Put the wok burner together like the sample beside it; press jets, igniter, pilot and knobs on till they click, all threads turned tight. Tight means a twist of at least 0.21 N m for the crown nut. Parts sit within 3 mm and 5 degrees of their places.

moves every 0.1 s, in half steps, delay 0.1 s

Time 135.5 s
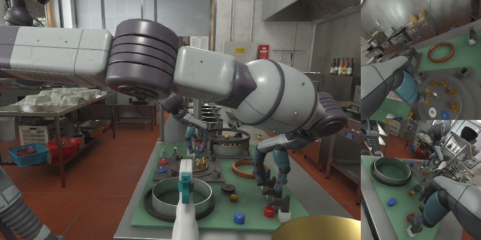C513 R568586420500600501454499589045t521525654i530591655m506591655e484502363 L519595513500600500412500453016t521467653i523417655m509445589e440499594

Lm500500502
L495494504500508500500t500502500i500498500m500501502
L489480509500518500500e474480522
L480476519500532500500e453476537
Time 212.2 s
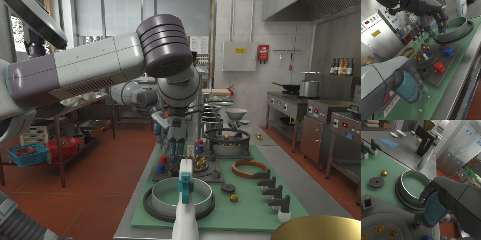C513 R502593472500600500491500400040t521527653i529587654m506588654e491492400 L485599539503600497417504555005t521460653i524423655m509446581e372529624

R569486426499438498500i500501501 L580458411503518503500
R569488426499438498500 L580466406502518504500m500499499
R570486428501438497500e476474402 L579464409501518502500
R573486424501438497500e470474396 L575466410500516500500
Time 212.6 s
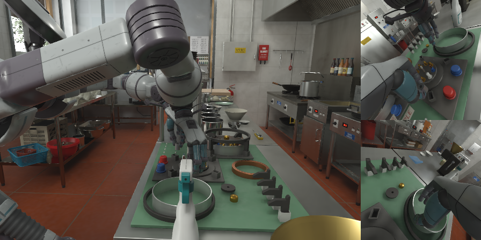C513 R517589456500600499535499406043t521526653i529589655m506590654e488487383 L501590521500600499424501565006t521460653i524423655m509445580e401525619

R575484419502440499500 L569472417502514499500
R577484414502442499500 L551492440502508499500
R578482418501448497500e460514378 L532510463500504500500
R563486433501462497500e469532398 L514514486
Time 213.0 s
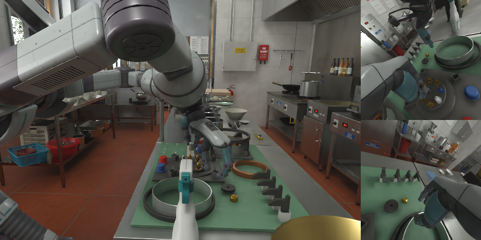C513 R533586440500600500572500430043t521526653i529589655m506590654e481483360 L515585504499600500431499573006t521460653i524423655m509444579e424522610

R547490450501476497500e476528426
R523496473501488497500e487516462
L499500503
hold
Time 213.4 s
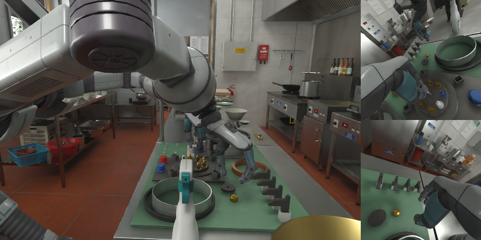C513 R543584429500600500584500446043t521526653i529589655m506590654e476488344 L517587502499600500432500573006t521460653i524423655m509444579e427523609

R503500501500500500500
hold
hold
hold
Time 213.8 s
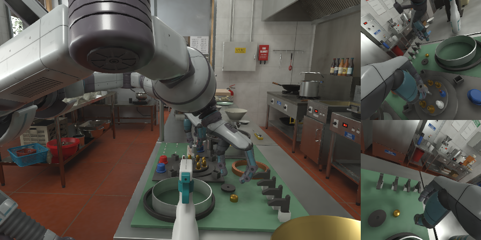C513 R543584429501600500585499447043t521526653i529589655m506590654e476488344 L517587502499600499432500573006t521460653i524423655m509444579e427523609

L497502503496500495500t504485496
L495504504492500492500
L495508504493500494500
L498510501
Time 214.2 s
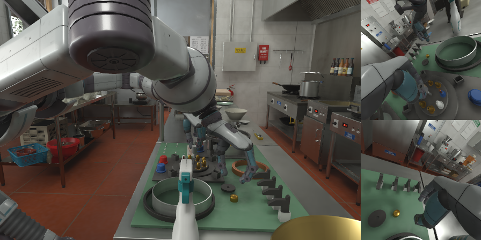C513 R543584429501600500585499447043t521526653i529589655m506590654e476488344 L517588502502600497432503573006t522460653i524423655m509444579e424524610

L502512499e500498500
L502512499
L500510500
L498512501
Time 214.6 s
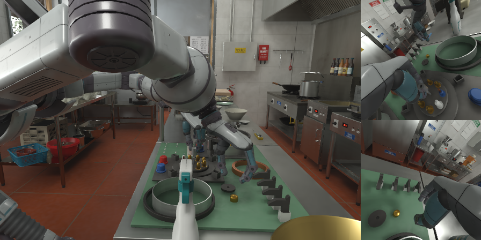C513 R543584429501600500584499447043t521526653i529589655m506590654e476488344 L517590502503600495432505573006t522460653i524423655m509444579e424524610

L500510500
L500512500
L500512500
L500512500
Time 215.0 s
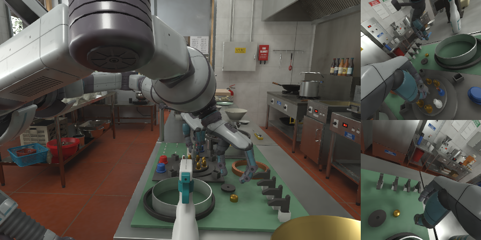C513 R543584429501600500585499447043t521526653i529589655m506590654e476488344 L516592502503600495432505573006t523460653i524423655m509444579e424525610

L500510500
L499510498
L499510498
L500512500
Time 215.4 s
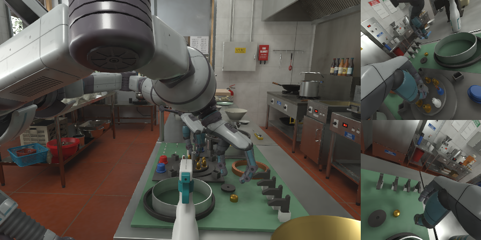C513 R543584429501600500585499447043t521526653i529589655m506590654e476488344 L516595502503600495432505573006t523460653i524423655m509444579e424526610

L500512500
L500512500
L500510500
L500512500t502486496i502513496
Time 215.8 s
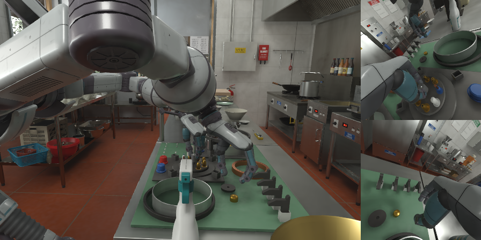C513 R543584429501600500585499447043t521526653i529589655m506590654e476488344 L516597502503600495432505573006t523460653i524423655m509444579e424528610

L500512500
L500510500
L500510500
L500510500
